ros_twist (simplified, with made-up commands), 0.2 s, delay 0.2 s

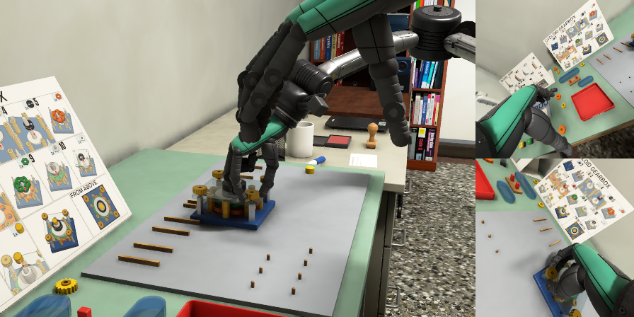R 572 -169 78, 0 -1 -100, 92 39 -1, 22, tips 15 28 124, 24 66 126, 6 63 125, -10 40 66, -21 39 60. L 423 292 307, 0 0 -100, -100 0 0, 96, tips 15 12 123, 21 -106 124, 4 -106 125, -13 -107 122, -28 -104 102. Base. Camera 401 732 408, 21 -94 -28, -98 -22 1

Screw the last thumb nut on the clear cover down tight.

right_twist: {linear: {x: -0.001, y: -0.003, z: 0.001}, angular: {x: 0.01, y: 0.00, z: 0.01}}
right_gripper: {position: 0.002}
right_thumb: {thumb_x: 0.005, thumb_y: 0.029, thumb_z: -0.016}
right_index: {index_x: -0.001, index_y: -0.020, index_z: -0.009}
right_middle: {middle_x: -0.001, middle_y: -0.010, middle_z: -0.006}
right_ring: {ring_x: 0.000, ring_y: 0.000, ring_z: -0.013}
right_little: {little_x: 0.004, little_y: 0.002, little_z: -0.013}
left_twist: {linear: {x: 0.000, y: 0.000, z: 0.000}, angular: {x: 0.00, y: 0.00, z: 0.00}}
left_gripper: {position: 0.096}
left_thumb: {thumb_x: 0.000, thumb_y: 0.000, thumb_z: 0.000}
left_index: {index_x: 0.000, index_y: 0.000, index_z: 0.000}
left_middle: {middle_x: 0.000, middle_y: 0.000, middle_z: 0.000}
left_ring: {ring_x: 0.000, ring_y: 0.000, ring_z: 0.000}
left_little: {little_x: 0.000, little_y: 0.000, little_z: 0.000}
cmd_vel: {linear: {x: 0.000, y: 0.000}, angular: {z: 0.00}}
